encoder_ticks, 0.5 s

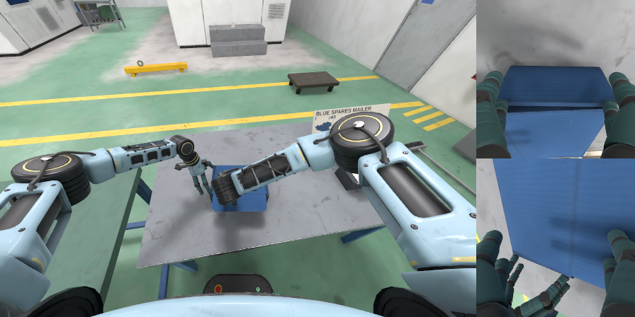R joints 91 4 -121 102 53 -68 -67, 445 33 140, 50 1 -87, -87 -1 -50, 112, tips 19 -66 131, 19 65 131, -19 67 131, -19 -66 131. L joints 74 35 -102 76 95 -57 -142, 522 143 89, 0 -26 -96, 100 1 0, 112, tips 19 66 131, 19 -66 131, -19 -67 131, -19 67 131. Torso joints 806. Base. Head 0 50. Camera 129 2 702, 64 0 -77, 0 -100 0
3089,2097,675,3206,2647,1278,1281,112,19,-66,131,19,65,131,-19,67,131,-19,-66,131,2895,2447,889,2907,3132,1400,430,112,19,66,131,19,-66,131,-19,-67,131,-19,67,131,806,0,0,2048,2049,2617

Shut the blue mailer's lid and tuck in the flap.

3028,2060,621,3175,2539,1269,1364,112,19,-66,131,19,66,131,-19,65,132,-19,-66,131,2891,2443,886,2901,3128,1403,430,112,19,66,131,19,-66,131,-19,-61,133,-19,64,132,806,0,0,2048,2049,2617
